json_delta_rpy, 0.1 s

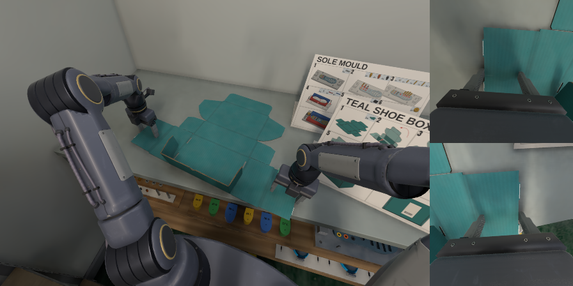R 392 -79 20, 0 5 -100, -11 -99 -5, 76. L 455 511 21, -1 -5 -100, -10 -99 5, 76. Base. Head 23 50. Camera 44 31 630, 59 25 -77, 39 -92 0

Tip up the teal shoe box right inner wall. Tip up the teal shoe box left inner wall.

{"right": {"position": {"x": -0.2, "y": 2.3, "z": 9.2}, "grip": 0.68}, "left": {"position": {"x": -0.7, "y": -2.5, "z": 9.4}, "grip": 0.68}}
